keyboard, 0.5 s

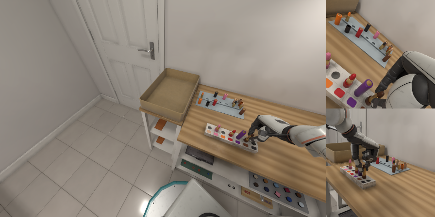R 460 527 273, 2 100 4, 33 -5 94, 1, tips 21 50 176, 23 81 178, 9 64 89, -15 60 80, -31 59 73. Base. Camera 611, 0 75 66, 100 0 0

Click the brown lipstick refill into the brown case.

> f4 w1 x1
